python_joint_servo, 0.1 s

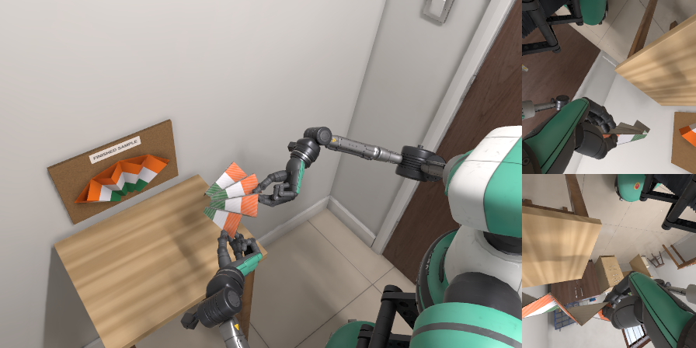R joints 43 40 -30 105 -82 63 4, 545 -47 226, 63 78 3, -52 45 -73, 0, tips 14 40 124, 19 51 125, 6 49 125, -10 43 56, -22 42 51. L joints 41 51 -29 107 -72 59 5, 545 103 233, 69 -72 1, 52 51 68, 8, tips 16 -36 123, 23 -59 125, 6 -59 124, -10 -40 65, -21 -39 59. Torso joints 234. Base. Camera 292 558 1002, 26 -63 -73, -90 -44 6
right.servo_j([0.746, 0.703, -0.520, 1.835, -1.435, 1.099, 0.075])
right.gripper.move(0.000)
right.move_thumb(0.014, 0.040, 0.124)
right.move_index(0.019, 0.051, 0.125)
right.move_middle(0.006, 0.049, 0.125)
right.move_ring(-0.010, 0.043, 0.056)
right.move_little(-0.022, 0.042, 0.051)
left.servo_j([0.718, 0.890, -0.499, 1.862, -1.263, 1.030, 0.081])
left.gripper.move(0.008)
left.move_thumb(0.016, -0.036, 0.123)
left.move_index(0.023, -0.059, 0.125)
left.move_middle(0.006, -0.059, 0.124)
left.move_ring(-0.010, -0.040, 0.065)
left.move_little(-0.021, -0.039, 0.059)
torso.move(0.234)
base.move(0.000, 0.000, 0.000)

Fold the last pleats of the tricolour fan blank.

right.move_thumb(0.015, 0.071, 0.108)
right.move_index(0.017, 0.029, 0.113)
right.move_middle(0.005, 0.034, 0.115)
right.move_ring(-0.011, 0.042, 0.056)
right.move_little(-0.021, 0.041, 0.051)
left.gripper.move(0.014)
left.move_thumb(0.015, -0.032, 0.124)
left.move_index(0.024, -0.060, 0.125)
left.move_middle(0.006, -0.060, 0.125)
left.move_ring(-0.011, -0.040, 0.066)
left.move_little(-0.022, -0.039, 0.059)
